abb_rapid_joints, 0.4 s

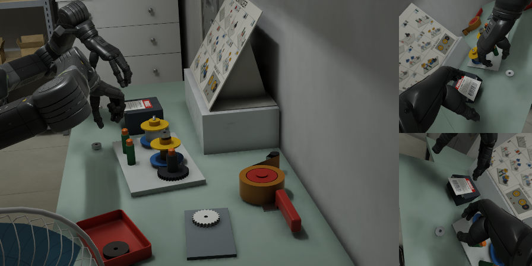R joints 124 23 -92 114 81 -66 58, 443 51 949, 0 0 -100, 78 63 0, 37, tips 15 21 124, 24 72 125, 6 73 125, -10 40 66, -21 39 60. L joints 96 54 -45 117 90 -95 25, 455 197 1018, -1 0 -100, -81 58 0, 96, tips 15 12 123, 21 -106 124, 4 -106 125, -12 -107 122, -28 -105 102. Torso joints 161. Base. Camera 442 -1449 1537, 16 90 -40, 98 -19 -4
T_ROB_R: MoveAbsJ [124.0,22.6,-91.9,113.7,80.8,-66.1,58.4], vmax, fine, tool0;
T_ROB_R: g_MoveTo 36.9;
T_ROB_R: Set_thumb [14.9,20.7,124.5];
T_ROB_R: Set_index [23.7,72.4,125.0];
T_ROB_R: Set_middle [5.8,72.9,125.1];
T_ROB_R: Set_ring [-9.5,40.1,65.9];
T_ROB_R: Set_little [-21.0,39.3,59.7];
T_ROB_L: MoveAbsJ [96.3,54.0,-44.8,116.7,89.7,-95.0,25.2], vmax, fine, tool0;
T_ROB_L: g_MoveTo 96.0;
T_ROB_L: Set_thumb [15.4,11.9,123.1];
T_ROB_L: Set_index [21.3,-106.4,124.0];
T_ROB_L: Set_middle [3.8,-105.8,125.5];
T_ROB_L: Set_ring [-12.5,-106.6,121.8];
T_ROB_L: Set_little [-28.2,-104.7,102.1];
Set_torso [161.1];
Set_base [0.0,0.0,0.0];

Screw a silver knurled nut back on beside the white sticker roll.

T_ROB_R: MoveAbsJ [120.7,23.0,-91.1,119.5,80.0,-62.3,53.6], vmax, fine, tool0;
T_ROB_R: g_MoveTo 36.8;
T_ROB_R: Set_thumb [14.8,20.8,124.5];
T_ROB_R: Set_index [23.7,72.4,124.9];
T_ROB_R: Set_middle [5.8,73.0,125.1];
T_ROB_R: Set_ring [-9.6,40.3,66.0];
T_ROB_R: Set_little [-21.5,39.2,59.0];
T_ROB_L: Set_thumb [15.4,11.3,123.4];
T_ROB_L: Set_index [21.2,-105.5,124.6];
T_ROB_L: Set_middle [3.9,-106.0,125.5];
T_ROB_L: Set_ring [-12.4,-106.5,121.8];
T_ROB_L: Set_little [-27.9,-104.5,102.5];
Set_base [-0.1,0.0,0.0];
